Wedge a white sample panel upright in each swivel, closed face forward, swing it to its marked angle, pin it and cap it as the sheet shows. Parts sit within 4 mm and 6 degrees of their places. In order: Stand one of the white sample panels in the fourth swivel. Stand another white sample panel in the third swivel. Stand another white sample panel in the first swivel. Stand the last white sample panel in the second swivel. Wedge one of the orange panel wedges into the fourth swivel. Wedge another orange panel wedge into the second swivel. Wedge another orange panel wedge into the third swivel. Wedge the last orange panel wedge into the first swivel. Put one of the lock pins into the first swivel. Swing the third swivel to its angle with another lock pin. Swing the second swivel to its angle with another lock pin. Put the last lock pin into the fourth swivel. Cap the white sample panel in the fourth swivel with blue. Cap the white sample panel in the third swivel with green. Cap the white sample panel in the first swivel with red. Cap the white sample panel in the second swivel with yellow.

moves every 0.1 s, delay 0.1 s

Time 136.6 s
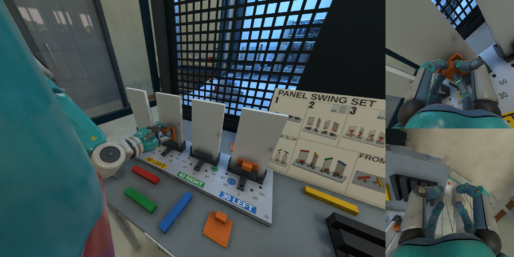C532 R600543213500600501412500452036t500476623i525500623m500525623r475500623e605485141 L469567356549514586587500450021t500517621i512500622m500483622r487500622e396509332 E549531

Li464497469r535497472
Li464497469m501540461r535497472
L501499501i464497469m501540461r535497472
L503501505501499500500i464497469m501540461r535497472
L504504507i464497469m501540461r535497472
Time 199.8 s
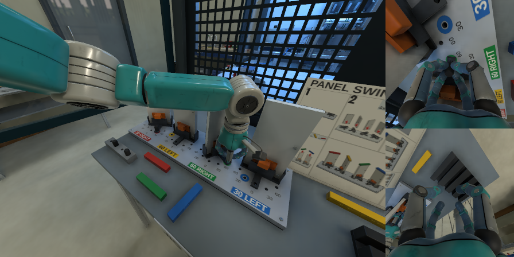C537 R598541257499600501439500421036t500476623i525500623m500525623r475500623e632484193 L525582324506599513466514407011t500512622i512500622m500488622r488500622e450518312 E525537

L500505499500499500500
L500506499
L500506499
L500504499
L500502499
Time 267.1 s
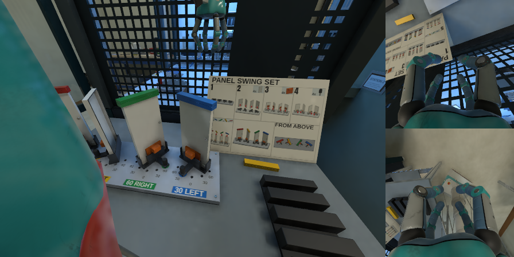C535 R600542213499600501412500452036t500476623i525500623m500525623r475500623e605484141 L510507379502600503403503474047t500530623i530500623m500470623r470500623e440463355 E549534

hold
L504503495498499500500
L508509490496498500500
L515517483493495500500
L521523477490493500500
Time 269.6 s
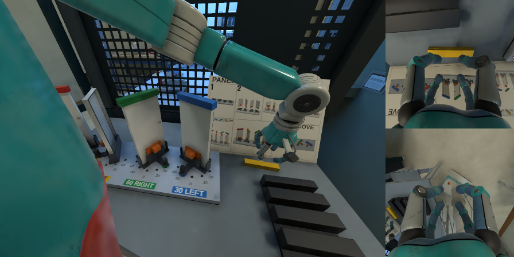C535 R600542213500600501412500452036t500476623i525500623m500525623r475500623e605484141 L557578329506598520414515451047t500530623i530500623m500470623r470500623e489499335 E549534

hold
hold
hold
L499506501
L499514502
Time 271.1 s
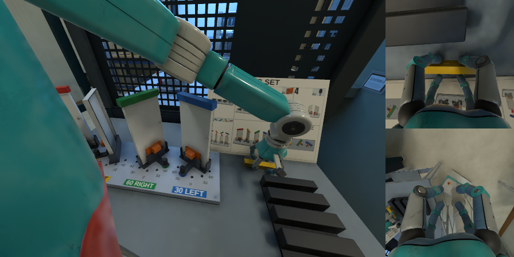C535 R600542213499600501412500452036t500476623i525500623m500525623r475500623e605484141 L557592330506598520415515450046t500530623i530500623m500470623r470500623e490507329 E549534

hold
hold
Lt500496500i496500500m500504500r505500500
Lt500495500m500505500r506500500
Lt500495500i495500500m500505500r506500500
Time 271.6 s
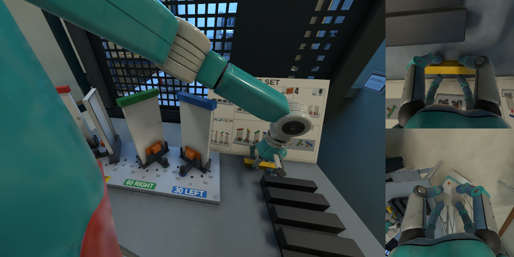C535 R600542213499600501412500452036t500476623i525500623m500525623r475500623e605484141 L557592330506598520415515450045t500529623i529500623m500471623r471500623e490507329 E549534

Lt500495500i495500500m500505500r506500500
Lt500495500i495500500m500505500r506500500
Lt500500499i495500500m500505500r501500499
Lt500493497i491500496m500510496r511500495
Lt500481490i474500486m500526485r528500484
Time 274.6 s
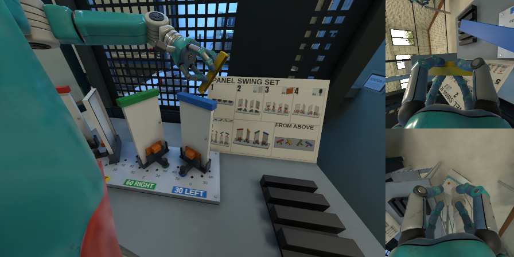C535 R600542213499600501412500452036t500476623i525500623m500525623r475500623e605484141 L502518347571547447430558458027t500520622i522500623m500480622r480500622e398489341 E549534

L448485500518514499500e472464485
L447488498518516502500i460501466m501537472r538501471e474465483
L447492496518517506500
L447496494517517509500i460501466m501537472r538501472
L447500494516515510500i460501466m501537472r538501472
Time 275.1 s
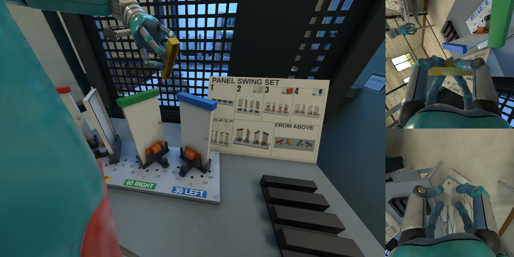C535 R600542213499600501412500452036t500476623i525500623m500525623r475500623e605484141 L474512346554566449422563499027t500520622i522500622m500480622r480500622e384474331 E549534

L446502495515513512500i460501466m501537472r538501472
L445504497515510513500i460501466m501537472r538501472
L446506498515507514500i460501466m501537472r538501472
L446507497516504514500i460501466m501537472r538501472
L446509496518502514500i460501466m501537472r538501472e477512465
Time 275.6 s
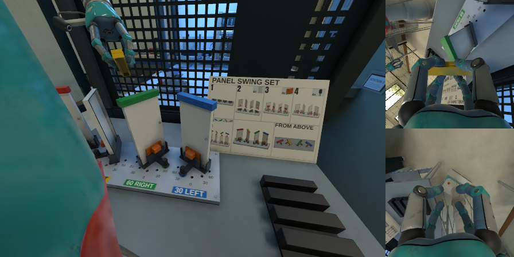C535 R600542213499600501412500452036t500476623i525500623m500525623r475500623e605484141 L445515345528588463413540530027t500520622i522500622m500480622r480500622e372479318 E549534

L449513495521501514500i460501466m501537472r538501472e477511460
L456515494522500512500i460501466m501537472r538501472e480516457
L471516496519500508500i460501466m502537472r538501472e486516464
L486516498515500503500i460501465m502537472r538502472
L495511499510500501500i460501465m502537472r538502472
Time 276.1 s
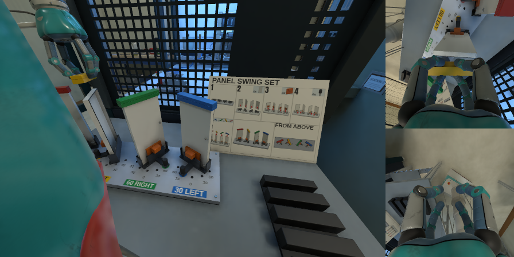C534 R600542213500600501412500452036t500476623i525500623m500525623r475500623e605484141 L423522343510599497409510541027t500520622i521500622m500480622r480500622e363486299 E549534

L499505499506500500500i460501465m502537472r538502472
Li460501465m502537472r538502472
L500500500i460501465m502537472r538502472
Li460502465m502537472r538502472
Li460502465m502537472r538502472
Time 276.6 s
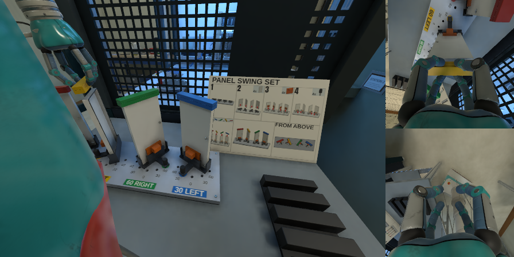C534 R600541213500600501412500452036t500476623i525500623m500525623r475500623e605484141 L422525343510599504409507542027t500520622i521500622m500480622r480500622e363488296 E549534

Li460502465m502537472r538502472
Li460502465m502537472r538502472
Li460502465m502537472r538502472
Li460502465m502537472r538502472
Li460502464m502537472r538502472
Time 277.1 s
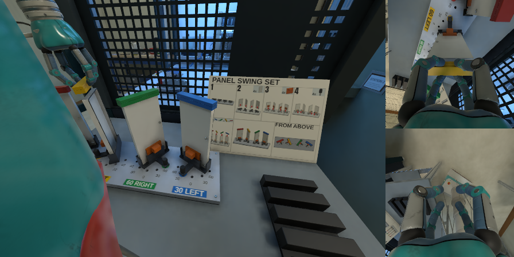C535 R600541213500600501412500452036t500476623i525500623m500525623r475500623e605484141 L422525343510599504409507541027t500520622i521500622m500480622r480500622e363488296 E549534

L500503500499501501500i460502464m502537472r538502472
L500507500497501501500i460502464m502537472r538502472
L500508501i460502464m502537472r538502472
L500508501498500500500i460502464m502537472r538502472
L500508500i460502464m502537472r538502472
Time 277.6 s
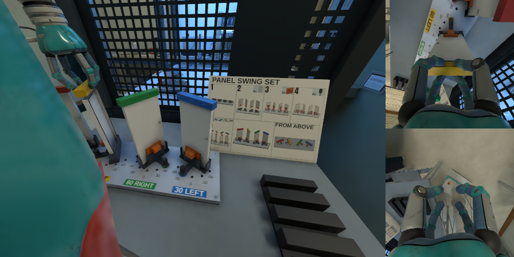C535 R600541213500600501412500452036t500476623i525500623m500525623r475500623e605484141 L422528343509600501410508542027t500520622i521500622m500480622r480500622e363488297 E549534

L500507500i460502464m502537472r538502472
L500506500i460502464m502537473r538502473
L500504499500501500500i460502464m502537473r538502473
L500502499i460502464m502537473r538502473
Li460502463m502537472r538502472
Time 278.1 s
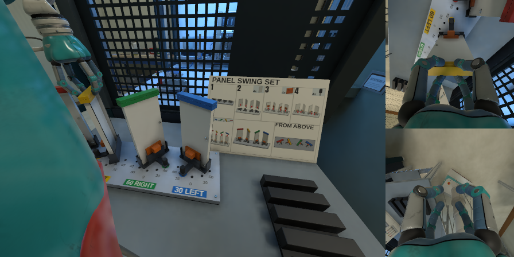C535 R600541213500600501412500452036t500476623i525500623m500525623r475500623e605484141 L423532343509600500410508543027t500520622i521500622m500480622r480500622e363489297 E549534

Li460502463m502537472r538502472
L499499499500500500500i460502463m502537472r538502472
Li460502463m502537472r538502472
Li460502463m502537472r538502472
L500500500t500478487i466502475m502530481r530502481
Lt500492497i486501494m501511496r512501496
Lt500501500i501500500m500499500r499500500
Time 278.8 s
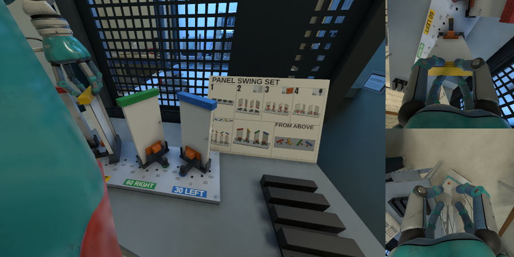C534 R600541213500600501412500452036t500476623i525500623m500525623r475500623e605484141 L422532343508600501410507543028t500521622i521500622m500480622r480500622e363489297 E549534

Lt500502500i502500500m500498500r498500500
Lt500502500i503500500m500497500r498500500
Lt500503500i504500500m500497500r497500500
L500499500t500506500i506500500m500495500r494500500
Lt500507500m500494500r493500500
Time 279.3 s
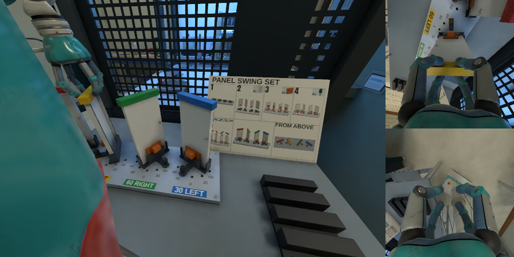C534 R600541213500600501412500452036t500476623i525500623m500525623r475500623e605484141 L422532343509600501410507543035t500524622i525500623m500476622r476500623e363489297 E549534

Lt500504501m500496501r495500501
Lt500501501
L500498500
L500493500
L499486499r501500500
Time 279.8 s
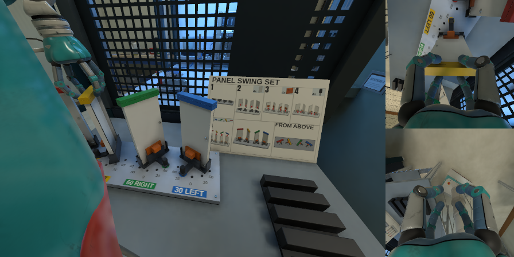C534 R600541213500600501412500452036t500476623i525500623m500525623r475500623e605484141 L423532343509600501410508543046t500530623i530500623m500470623r470500624e363489297 E549534

L498480493
L498476487
L497474480
L496474476
L496478479
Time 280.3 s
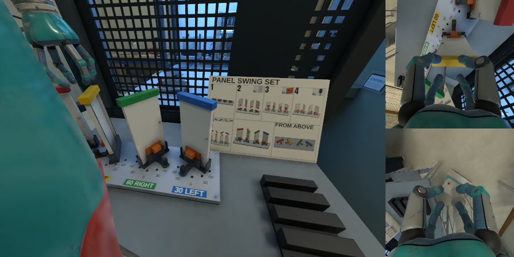C535 R600541213500600501412500452036t500476623i525500623m500525623r475500623e605484141 L421520337509600501410507543046t500530623i530500623m500470623r470500624e362486293 E549534

L497484485
R500499500 L498490491
L499494496
L500497498
hold
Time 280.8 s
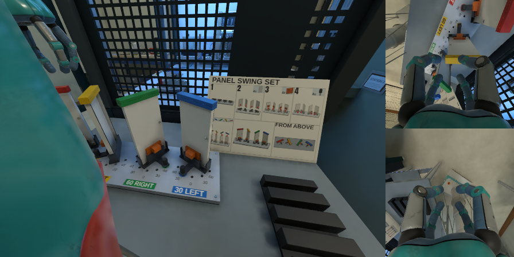C534 R600541213500600501412500452036t500476623i525500623m500525623r475500623e605484141 L420514331509600501410508543046t500530623i530500623m500470623r470500624e361486291 E549534

hold
hold
hold
hold
hold
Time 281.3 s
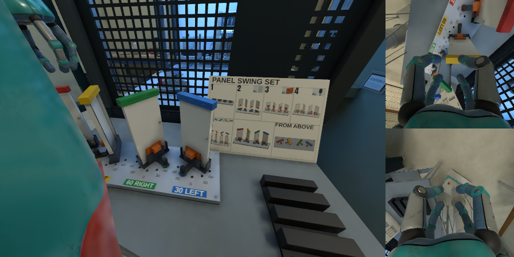C534 R600542213500600501412500452036t500476623i525500623m500525623r475500623e605484141 L420514331509600501410508543046t500530623i530500623m500470623r470500624e361486291 E549534

hold
hold
hold
hold
hold
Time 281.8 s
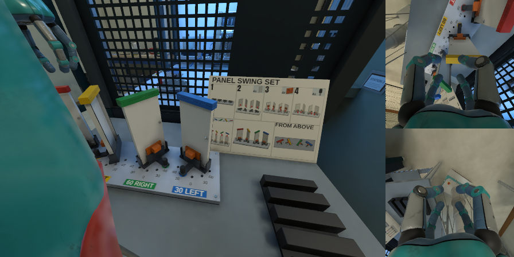C534 R600542213500600501412500452036t500476623i525500623m500525623r475500623e605484141 L420514331509600501410508543046t500530623i530500623m500470623r470500624e361486291 E549534

hold
hold
hold
hold
hold
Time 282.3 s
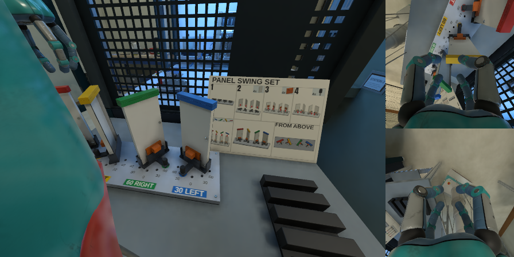C534 R600541213500600501412500452036t500476623i525500623m500525623r475500623e605484141 L420514331509600501410508543046t500530623i530500623m500470623r470500624e361486291 E549534

done
